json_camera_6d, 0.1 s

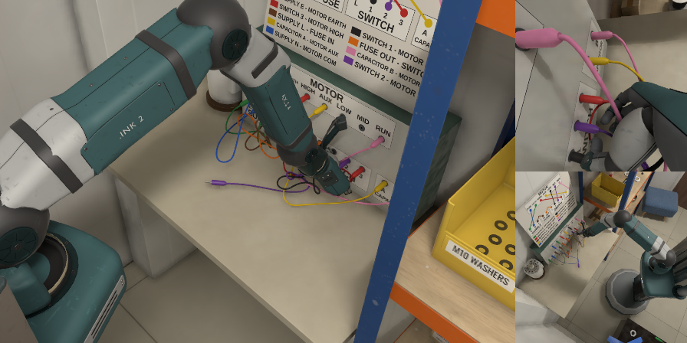R 173 -10 1222, 17 -27 95, 48 86 16, 14, tips 18 27 106, 17 67 108, 6 44 77. Base. Camera 1717, 1 -72 -70
{"arm": {"position": [0.173, -0.010, 1.222], "rotation": [0.864, -0.425, -0.271, 0.476, 0.865, 0.161], "gripper": 0.014, "thumb": [0.018, 0.027, 0.106], "index": [0.017, 0.067, 0.108], "middle": [0.006, 0.044, 0.077]}, "base": [0.000, 0.000, 0.000]}

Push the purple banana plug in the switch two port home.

{"arm": {"position": [0.160, -0.015, 1.225], "rotation": [0.868, -0.417, -0.269, 0.469, 0.866, 0.172], "gripper": 0.013, "thumb": [0.017, 0.027, 0.106], "index": [0.017, 0.067, 0.108], "middle": [0.006, 0.044, 0.075]}, "base": [0.000, 0.000, 0.000]}
